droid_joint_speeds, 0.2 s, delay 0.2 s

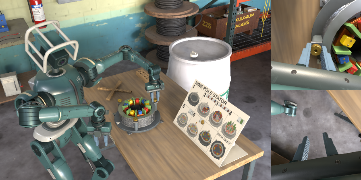R joints 124 31 -120 115 -67 68 136, 387 -107 148, 0 1 -100, 90 44 1, 34. L joints 99 83 -101 108 91 -87 -17, 391 423 96, 2 -1 -100, -67 -74 0, 24. Torso joints 384. Base. Camera 1156 -909 1130, -48 70 -53, 84 54 -5

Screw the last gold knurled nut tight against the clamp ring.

[0.00, 0.00, 0.01, -0.01, 0.01, 0.02, -0.01, 0.69, 0.39, -0.03, -0.41, -0.04, 0.08, 0.04, -2.20, 1.00, -0.005, 0.000, 0.000, 0.00]
